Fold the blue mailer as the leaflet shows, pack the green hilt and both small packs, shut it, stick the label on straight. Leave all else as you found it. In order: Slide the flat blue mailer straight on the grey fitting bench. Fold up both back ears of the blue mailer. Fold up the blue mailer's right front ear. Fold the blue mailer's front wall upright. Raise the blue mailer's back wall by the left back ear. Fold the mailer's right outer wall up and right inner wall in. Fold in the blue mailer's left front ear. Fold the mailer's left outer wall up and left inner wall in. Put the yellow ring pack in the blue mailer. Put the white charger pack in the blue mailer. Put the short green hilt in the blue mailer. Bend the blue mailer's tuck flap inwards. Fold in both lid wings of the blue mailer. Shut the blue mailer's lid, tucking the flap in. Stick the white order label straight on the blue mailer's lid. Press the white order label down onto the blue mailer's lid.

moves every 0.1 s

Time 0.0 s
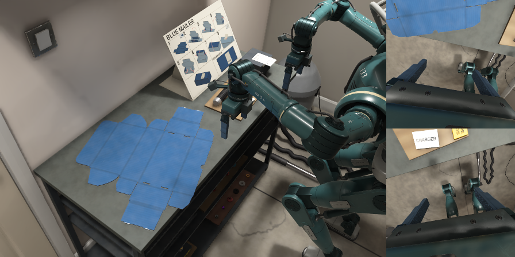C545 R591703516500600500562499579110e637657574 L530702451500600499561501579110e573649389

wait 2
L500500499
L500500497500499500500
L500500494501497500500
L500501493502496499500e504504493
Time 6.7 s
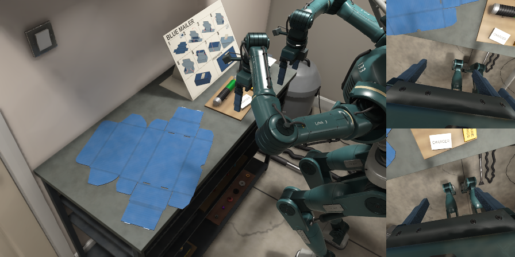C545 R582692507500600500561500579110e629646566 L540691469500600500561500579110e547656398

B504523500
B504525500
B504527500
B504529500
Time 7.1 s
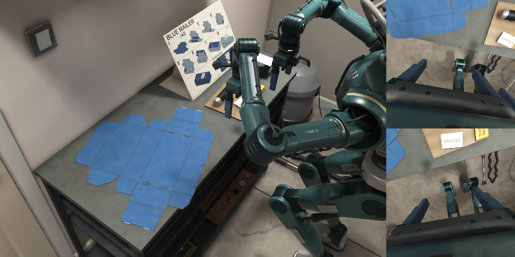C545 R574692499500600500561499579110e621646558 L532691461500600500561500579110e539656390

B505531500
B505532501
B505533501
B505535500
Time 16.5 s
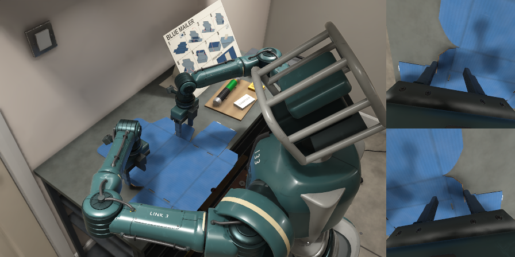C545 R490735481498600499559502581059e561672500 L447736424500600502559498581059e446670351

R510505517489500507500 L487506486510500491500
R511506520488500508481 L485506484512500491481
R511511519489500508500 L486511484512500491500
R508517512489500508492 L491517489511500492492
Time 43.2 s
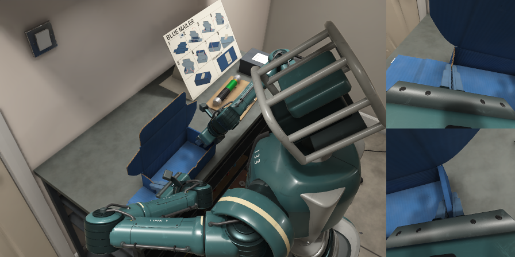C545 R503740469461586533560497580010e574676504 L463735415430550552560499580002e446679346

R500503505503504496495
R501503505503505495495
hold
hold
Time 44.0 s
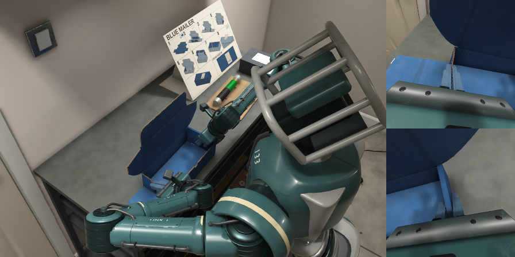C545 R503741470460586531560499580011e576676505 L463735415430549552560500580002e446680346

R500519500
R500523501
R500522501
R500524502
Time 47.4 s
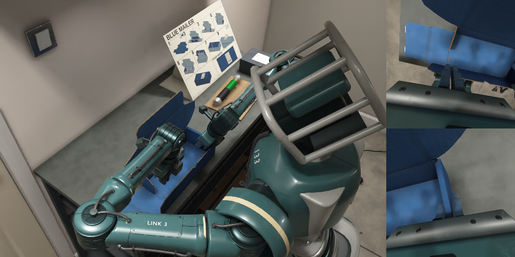C545 R503743469461587529559500581009e576677505 L474722408491599506556500583005e445664339

L510509466493500491500
L508517467497500495500
L499524480
L488526497
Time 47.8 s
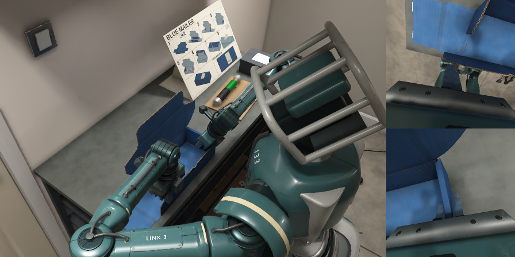C545 R503743469461587529559500581009e576677505 L477729396500600500556500583000e445669328

L481517511
L478516517
L482516524498499499500e498504523
L490515529e498503530
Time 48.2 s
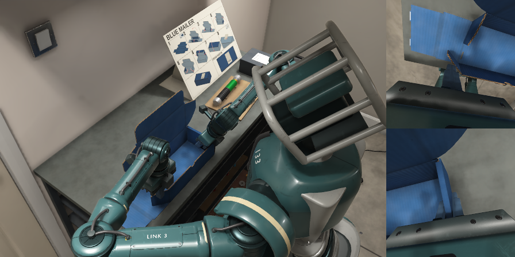C545 R503743469462587530561500579009e575677504 L470729403500600502557499582000e445669332

L500516530e499505534
L510509529
L520499523
L525498517
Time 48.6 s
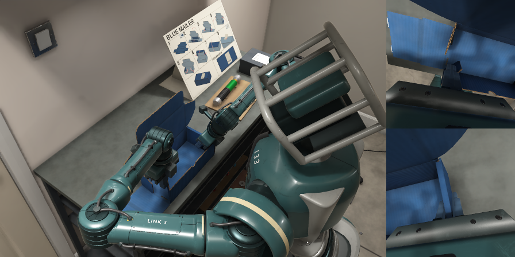C545 R503743469461587529559500581009e576677505 L474733414500600499556500583000e445671346

L524499508
L520500502
L511500500
L504500500
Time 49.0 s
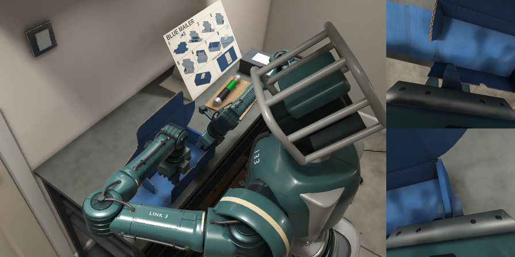C545 R503743469461587529558500581009e576677505 L482733417500600500556500583000e446671352

hold
hold
R500500501500501500490 L498488500502500499500
L494476498504499498500
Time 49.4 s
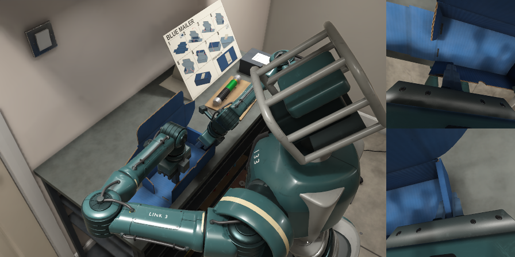C545 R503743469461587529559500581009e576677505 L481729417501600502556498583000e446670351

R500500500 L485474488507499496500
L476479478510499495500
L470488471511498494500e502499434
L468497468511498494500
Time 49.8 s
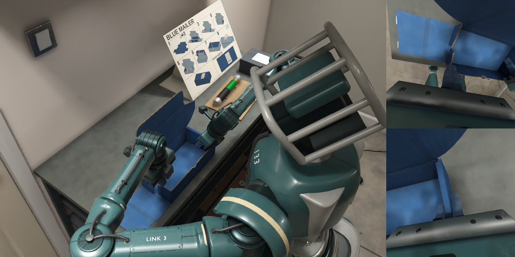C545 R503743469461587529559500581009e576677505 L470722406509598517553481583000e445668329

R500500500499500501500 L468503467511499494500
R500500500498500502500 L469506467511499495500
R500499501496500503500 L469509467510498495500
R500499501495500504500 L469511468510498494500
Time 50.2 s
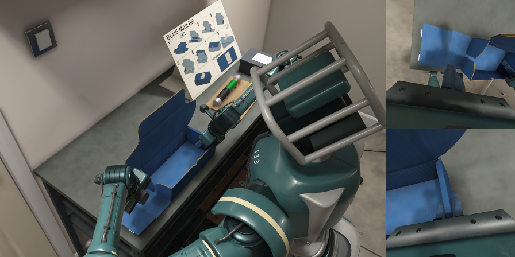C545 R503743469458587525559505581009e578677505 L456725392516593534549463579000e453672301

L470514468511499494500
R500500500499500501500 L471517469511499495500
L474524476511499495500
L480531484511499494500
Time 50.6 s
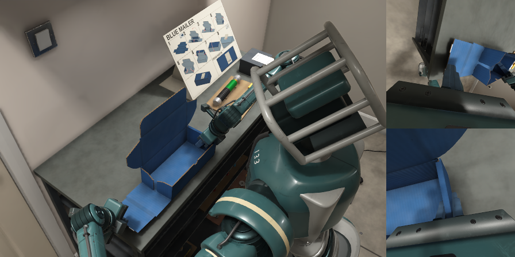C545 R503743469457587524559507581009e580677505 L444734380523584549543446572000e463674287

L488532493509499495500
L496528500507499497500
L500516502504499499500
hold
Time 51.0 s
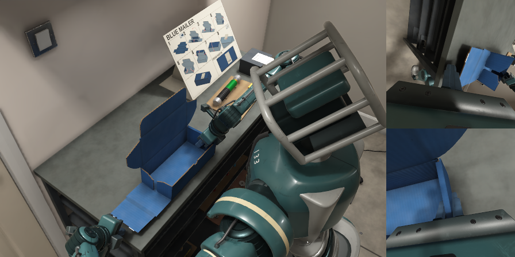C545 R503743469457587524559507581009e580678505 L442744379525578557539438568000e464676287

L500500500500500500500
L500500500
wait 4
R501500500 L501499500
hold
hold
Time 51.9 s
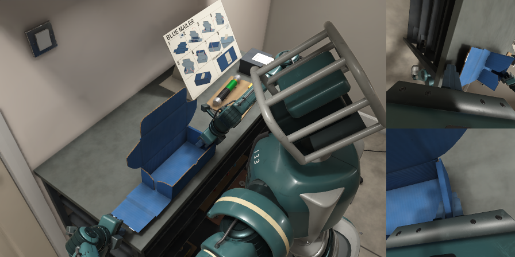C545 R503743469457587524559507581009e581678505 L442743379526578557540438568000e464676286

R500500500
hold
L501500501
L502500504
L504501507500501500500
L505501508
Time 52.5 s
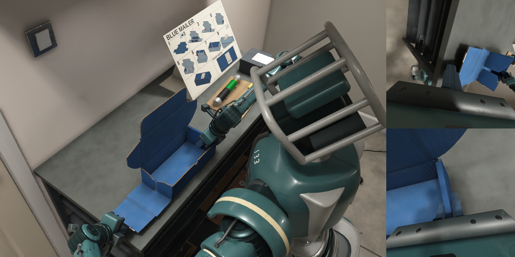C545 R503743469457587524559507581009e581678505 L444744381526578557540438567000e463677287

L505499507500501500500
L504490506501501502500
R500500500 L503480505502502504509
R500500500501500499500 L505472507502503506500
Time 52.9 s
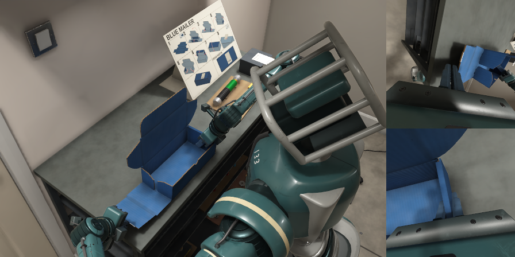C545 R503743470457587524559506581009e581677505 L445738383524578557544438565008e463676287

R499500498503500498500 L508469512502503507516
R499500498504500498500 L509472515500502508500
R499500499504500498500 L510475516498501510516e495493504
L511478519497501511500
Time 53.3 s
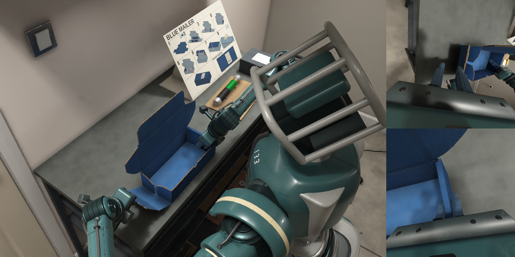C545 R503743469460587529559500581009e576677505 L449725390515582556554446564033e463673287

L512480522497500512518
L514483524496500513500
L515486526496499513518
L516490527496498513500
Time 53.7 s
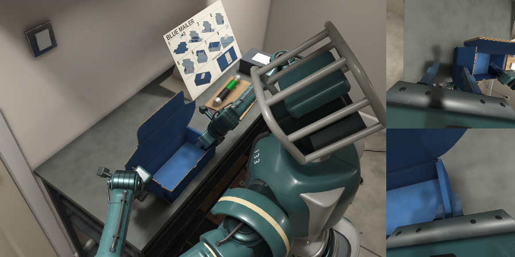C545 R503743469461587529559500581009e576677505 L456718401498586551563462568060e456672297

L516494527495497513517
L516499526494495512500e478493548
Re500500500 L515503525493494512507e481494554
L513509523493493513500e484498558
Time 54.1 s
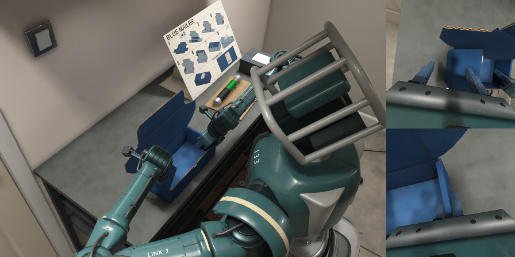C545 R503743469460587529559500581009e576677505 L463718412477588541564481575076e447670317

L512515522494493513500
L507521518493493511500
L503526512493493509492
L498528506495496505500
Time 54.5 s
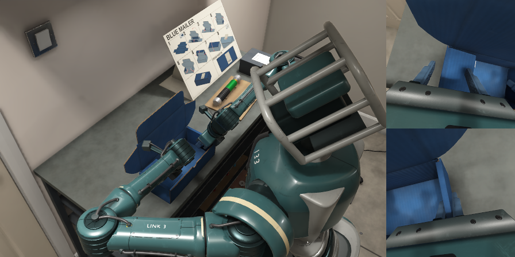C545 R503743469461587529560500580009e576677505 L466728419460587529558499582068e445672341

L495528502497498502482
L494526500497497502500
L494523499496497503487
L496518498496498502500
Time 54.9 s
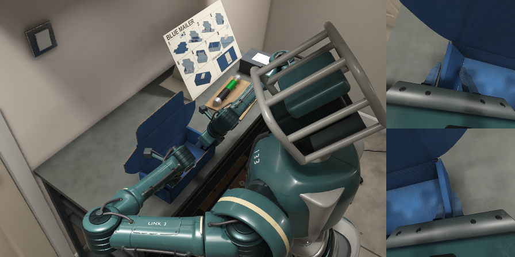C545 R503743469461587529560500580009e576677505 L463739419456587523554506584046e445678345

L497512497497498502491
L498506497
L498502498500500500486
L498500498
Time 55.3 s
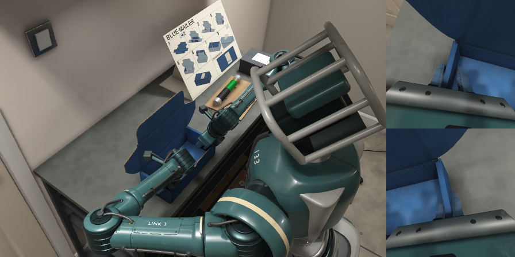C545 R503743469461587529559500580009e576677505 L462740418454586522554507584025e446680346

L498500498499500500490
L498500499498500500490e500496502
L498500498498499500490e500494503
L499500499498499500492e500497503
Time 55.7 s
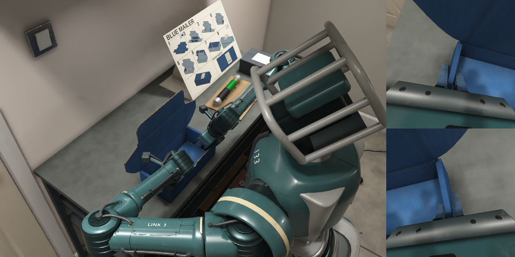C545 R503743470461587529559500580009e576677505 L462740417455586524554506584012e445678344

L499500499498499500493
L498502499497497501495
L497503498495496501495
L497503499495496501495
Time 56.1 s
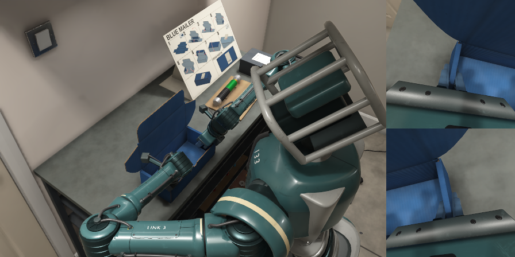C545 R503743470461587528559500581009e577677505 L462740417457586527557502582009e445678341

hold
hold
L498503498
L498503498494495502509
L498505498495497501500
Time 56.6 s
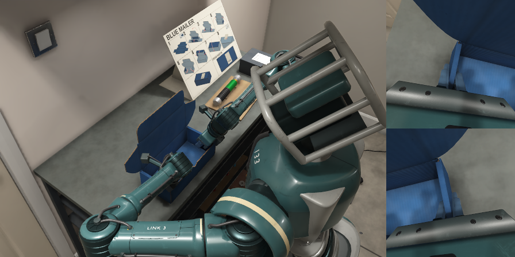C545 R503743469461587529559500581009e577677505 L462740417456586526556503583010e445678341

L499507499498499499509
L500509500500500498509
L500514499500500498500
L500519499500500498500
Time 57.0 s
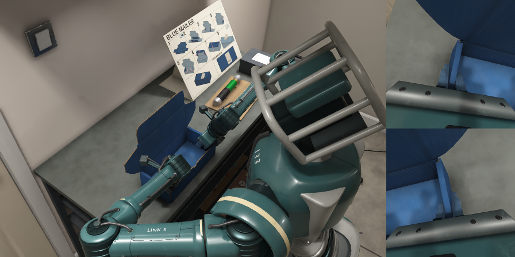C545 R503743469461587529559500581009e576677505 L462743417459587529557500582010e445680339

L499520499
L498519500
L498521500
L497521500501499502500
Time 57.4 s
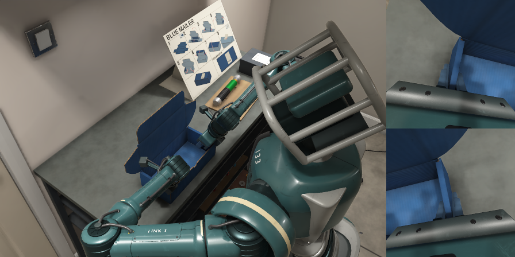C545 R503743469461587529560500580009e576677504 L462744417461588527557500582010e445681339

hold
L497520500
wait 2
L498515500501500502490
L499510500500500501500
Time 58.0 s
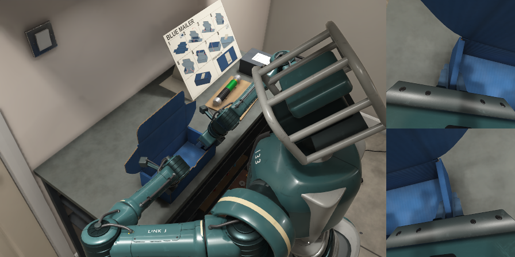C545 R504743469461587529560500580009e576677505 L462744417461588527557500582010e445681339

L500505500
R498500500500499501519 L501501500500500500519
L501500500
hold
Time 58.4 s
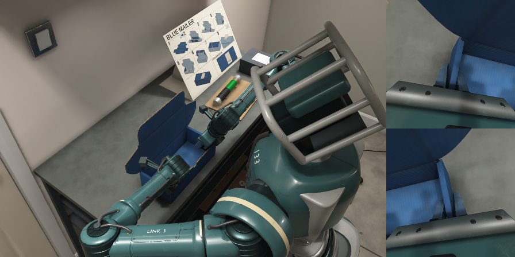C545 R503743469461587529559500581022e576677505 L463744417462588527557500582021e445681339

hold
hold
hold
R504488498 L504489498e499492501
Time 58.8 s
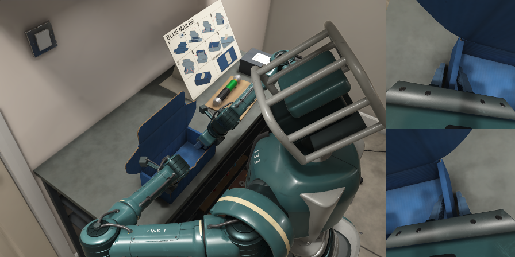C545 R503742469460587528559500581028e576677505 L463743416462588527557500582028e445681339

R508472495 L508475495e498485499
R512459493 L512462492e498479498
R514454494501500499500 L513457490
R517459502501497499500 L512461491500497498500
